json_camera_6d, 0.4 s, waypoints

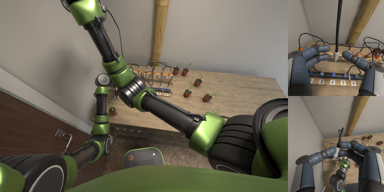R -199 -344 472, 17 -31 93, 98 14 -13, 5, tips 0 -8 128, 12 15 130, -12 11 132. L -137 -216 795, 14 -61 78, 99 10 -10, 27, tips 0 23 130, 12 -21 131, -12 -22 131. Base. Camera 1709, 0 -51 -86
{"right": {"position": [-0.199, -0.344, 0.472], "rotation": [0.084, -0.940, -0.331, 0.982, 0.135, -0.133], "gripper": 0.005, "thumb": [0.000, -0.008, 0.128], "index": [0.012, 0.015, 0.130], "middle": [-0.012, 0.011, 0.132]}, "left": {"position": [-0.137, -0.216, 0.795], "rotation": [0.014, -0.786, -0.619, 0.991, 0.095, -0.099], "gripper": 0.027, "thumb": [0.000, 0.023, 0.130], "index": [0.012, -0.021, 0.131], "middle": [-0.012, -0.022, 0.131]}, "base": [0.000, 0.000, 0.000]}

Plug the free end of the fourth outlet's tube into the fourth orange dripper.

{"right": {"position": [-0.199, -0.344, 0.473], "rotation": [0.084, -0.940, -0.331, 0.982, 0.135, -0.133], "gripper": 0.000, "thumb": [0.000, -0.004, 0.125], "index": [0.012, 0.013, 0.129], "middle": [-0.012, 0.002, 0.127]}, "left": {"position": [-0.138, -0.215, 0.795], "rotation": [0.013, -0.781, -0.625, 0.990, 0.096, -0.099], "gripper": 0.013, "thumb": [0.000, 0.015, 0.130], "index": [0.012, -0.014, 0.131], "middle": [-0.012, -0.014, 0.131]}, "base": [0.000, 0.000, -0.001]}
